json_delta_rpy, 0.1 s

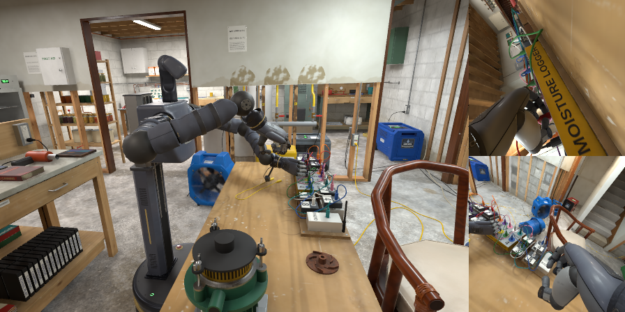R 537 -331 273, -4 27 -96, 99 17 1, 7, tips 17 31 106, 18 63 108, 7 43 74, -10 40 66, -22 39 60. L 702 45 73, 92 33 -23, -34 94 -3, 0, tips 14 -37 105, 19 -56 108, 7 -45 63, -10 -43 56, -22 -42 51. Base. Camera 549 -1171 532, -16 94 -30, 99 16 -3

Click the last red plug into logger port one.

{"left": {"position": {"x": -0.3, "y": 0.1, "z": -1.9}}}
